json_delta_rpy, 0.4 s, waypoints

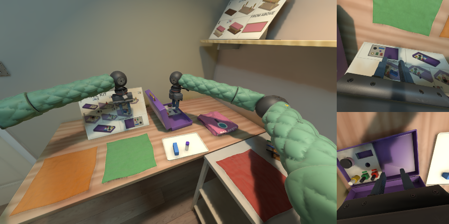R 844 -169 128, 1 0 -100, -96 -28 -1, 39. L 796 164 151, 0 0 -100, -18 98 0, 32. Base. Camera 153 -13 542, 83 -13 -54, -15 -99 0

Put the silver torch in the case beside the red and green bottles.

{"right": {"position": {"x": -153.5, "y": -8.8, "z": 10.1}, "rotation": {"roll": 0.1, "pitch": 0.5, "yaw": 0.0}}, "left": {"position": {"x": -0.1, "y": -0.4, "z": 0.3}}}
